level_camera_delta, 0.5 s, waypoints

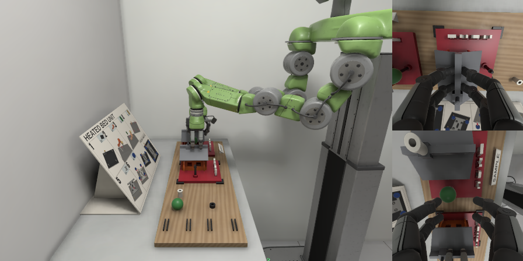R 8 427 1212, 0 100 0, 100 0 -1, 59, tips 18 -38 147, 18 37 147, -18 38 147, -18 -38 147. L 0 439 1053, 0 100 0, -2 0 -100, 6, tips 18 11 146, 18 -11 146, -18 -11 146, -18 12 146. Base. Camera 582, 0 33 95, 100 1 0

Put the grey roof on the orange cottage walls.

R500500499500500500501t500500500i500500500m500500500r500500500 L500500498500500500494t500487494i500520490m500521490r500479490 B500500500
